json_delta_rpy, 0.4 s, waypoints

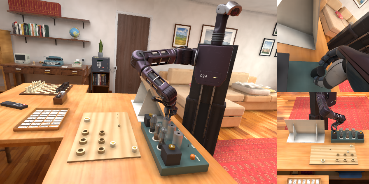R 281 -176 880, 0 1 -100, -100 -3 0, 28, tips 12 19 104, 20 60 105, 5 59 105, -8 33 55, -18 33 47. Base. Camera 1074 27 1259, -85 -44 -28, -48 88 8

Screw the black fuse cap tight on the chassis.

{"arm": {"position": {"x": 0.2, "y": 0.1, "z": -0.1}, "rotation": {"roll": -0.3, "pitch": -0.3, "yaw": 43.1}, "grip": 0.23, "thumb": {"thumb_x": 0.0, "thumb_y": 5.0, "thumb_z": 0.0}, "index": {"index_x": 0.0, "index_y": -4.0, "index_z": 0.0}, "middle": {"middle_x": 0.0, "middle_y": -5.0, "middle_z": 0.0}, "ring": {"ring_x": 0.0, "ring_y": 0.0, "ring_z": 0.1}, "little": {"little_x": 1.0, "little_y": -1.0, "little_z": 2.8}}, "base": {"forward": 0.0, "left": 0.1, "turn_left": 0.0}}
